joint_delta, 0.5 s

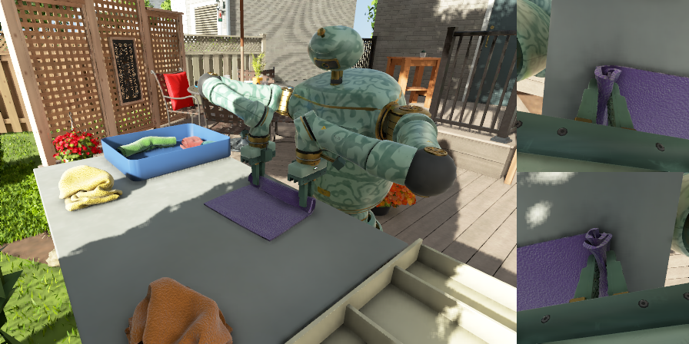R joints 124 25 -103 122 -109 93 150, 424 -65 830, -1 -1 -100, -99 -11 1, 11. L joints 105 39 -83 132 131 -118 47, 408 128 831, -1 1 -100, 100 8 -1, 13. Torso joints 150. Base. Camera 975 620 1232, -58 -72 -39, -78 62 1

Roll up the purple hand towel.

R466492506372633559334496 L491482493370651473419494 T501 B500500500
